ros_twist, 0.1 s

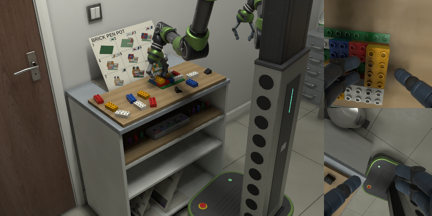R 286 -396 205, 0 0 -100, -87 -50 0, 46, tips 0 -32 145, 12 31 147, -12 31 147. L 515 54 79, -3 -8 -100, 17 98 -9, 46, tips 0 30 144, 12 -32 146, -12 -32 147. Base. Camera -683 1331 930, 58 -63 -51, -75 -66 -3

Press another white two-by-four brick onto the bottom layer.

right_twist: {linear: {x: -0.001, y: -0.003, z: -0.001}, angular: {x: 0.00, y: 0.00, z: 0.00}}
right_gripper: {position: 0.046}
right_thumb: {thumb_x: 0.000, thumb_y: 0.000, thumb_z: 0.000}
right_index: {index_x: 0.000, index_y: 0.000, index_z: 0.000}
right_middle: {middle_x: 0.000, middle_y: 0.000, middle_z: 0.000}
left_twist: {linear: {x: -0.056, y: 0.233, z: 0.037}, angular: {x: 0.03, y: 0.00, z: 0.37}}
left_gripper: {position: 0.053}
left_thumb: {thumb_x: 0.000, thumb_y: 0.000, thumb_z: 0.000}
left_index: {index_x: 0.000, index_y: 0.000, index_z: 0.000}
left_middle: {middle_x: 0.000, middle_y: 0.000, middle_z: 0.000}
cmd_vel: {linear: {x: 0.000, y: 0.000}, angular: {z: 0.00}}
